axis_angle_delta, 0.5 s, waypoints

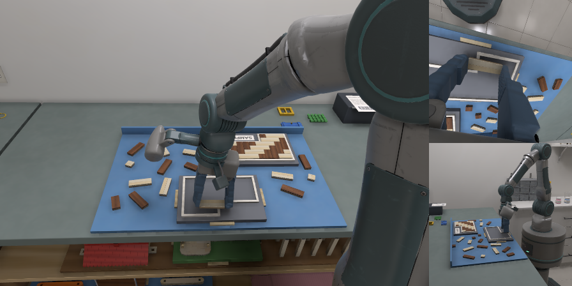R 417 115 59, 5 16 -99, 29 94 17, 60. Base. Camera -37 245 597, 75 -26 -61, -30 -95 4

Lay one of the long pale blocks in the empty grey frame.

position: 0.8 3.6 -0.4; rotation: 0.30 0.01 0.95 2.8; gripper: 5.8
base: 0.0 0.0 0.0
